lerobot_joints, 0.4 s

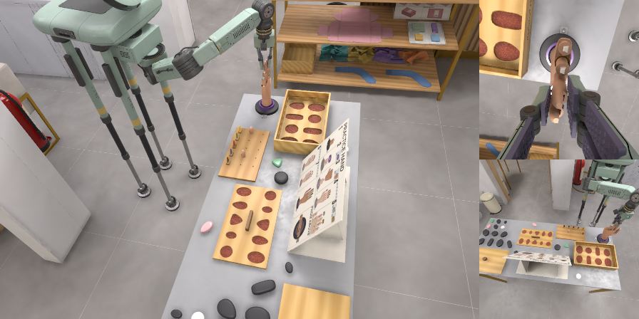R joints 29 117 -77 82 -63 105 129, 716 161 245, 0 0 -100, -93 -37 0, 19. Torso joints 610. Base. Camera 1274 -1027 1125, -36 55 -75, 89 44 -10
{"j1.pos": 28.8, "j2.pos": 117.4, "j3.pos": -76.8, "j4.pos": 82.3, "j5.pos": -63.5, "j6.pos": 105.3, "j7.pos": 128.8, "grip.pos": 16, "t1.pos": 609.8, "forward.pos": 0.0, "left.pos": 0.0, "turn_left.pos": 0.0}

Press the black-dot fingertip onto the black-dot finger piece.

{"j1.pos": 28.5, "j2.pos": 117.8, "j3.pos": -76.6, "j4.pos": 81.5, "j5.pos": -63.2, "j6.pos": 105.8, "j7.pos": 128.5, "grip.pos": 25, "t1.pos": 609.8, "forward.pos": 0.0, "left.pos": -0.1, "turn_left.pos": 0.0}
